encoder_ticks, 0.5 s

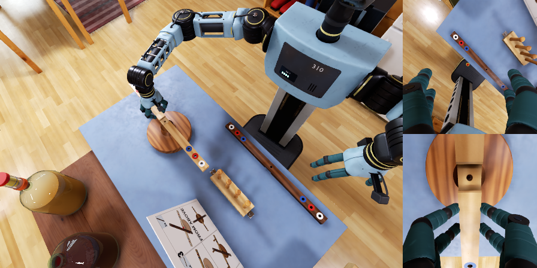R joints 72 66 -70 87 83 -93 27, 499 -400 124, 0 1 -100, 99 -14 0, 26, tips 19 -21 130, 19 21 130, -19 21 130, -19 -21 130. L joints 118 66 -83 117 -63 113 4, 361 257 341, 0 0 -100, 60 -80 0, 112, tips 19 66 131, 19 -66 131, -19 -66 131, -19 66 131. Torso joints 655. Base. Camera 698 104 910, -28 -32 -90, -67 74 -5
2868,2804,1254,3042,2994,991,2360,26,19,-21,130,19,21,130,-19,21,130,-19,-21,130,3392,2802,1107,3381,1330,3334,2093,112,19,66,131,19,-66,131,-19,-66,131,-19,66,131,655,0,0,2048

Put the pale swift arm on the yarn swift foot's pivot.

2835,2801,1244,3036,2985,1034,2357,11,19,-2,122,19,-8,116,-19,-8,116,-19,9,116,3392,2802,1107,3381,1330,3334,2093,112,19,66,131,19,-66,131,-19,-66,131,-19,66,131,655,0,0,2048
